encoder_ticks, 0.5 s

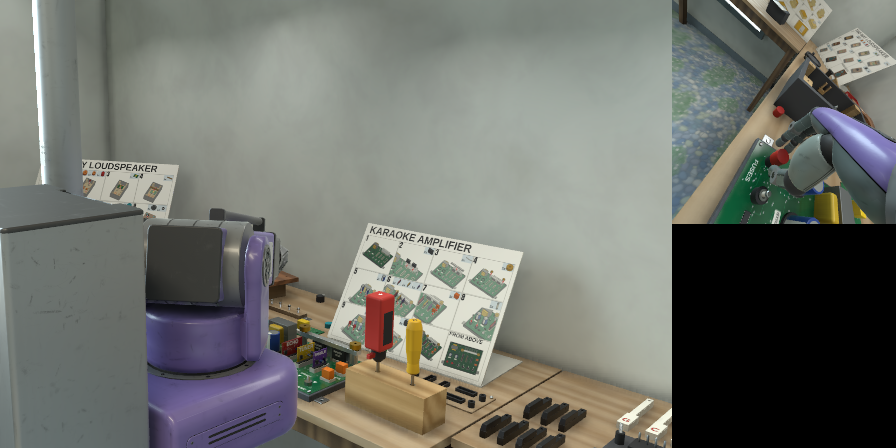R joints -39 77 96 33 -55 -63, 480 461 55, 1 -1 -100, 5 100 -1, 27, tips 15 26 122, 24 69 123, 6 68 123, -8 31 78, -18 32 70. Torso joints 690. Base. Camera -525 -779 646, 72 67 -21, 68 -73 3
1609,2921,96,2420,1421,1336,27,15,26,122,24,69,123,6,68,123,-8,31,78,-18,32,70,690,0,0,2048

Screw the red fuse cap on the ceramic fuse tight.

1615,2946,213,2432,969,732,27,15,26,122,24,69,123,6,68,123,-8,31,78,-18,32,70,690,0,0,2048
